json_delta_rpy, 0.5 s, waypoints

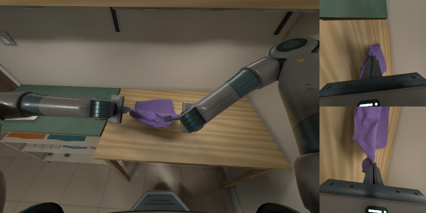R 539 -132 167, 64 -9 -76, 75 -10 65, 3. L 586 191 166, 65 -10 -76, 75 -11 65, 4. Base. Head 0 48. Camera 135 1 694, 67 0 -75, 0 -100 0

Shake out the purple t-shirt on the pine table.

{"right": {"position": {"x": -57.2, "y": 8.1, "z": -28.8}, "rotation": {"roll": 0.3, "pitch": 4.3, "yaw": 0.0}, "grip": 0.01}, "left": {"position": {"x": -57.1, "y": 8.1, "z": -29.2}, "rotation": {"roll": 0.8, "pitch": 4.2, "yaw": 0.0}, "grip": 0.04}, "base": {"forward": 0.1, "left": 0.0, "turn_left": 0.0}, "head": {"pan": 0.1, "tilt": 0.0}}
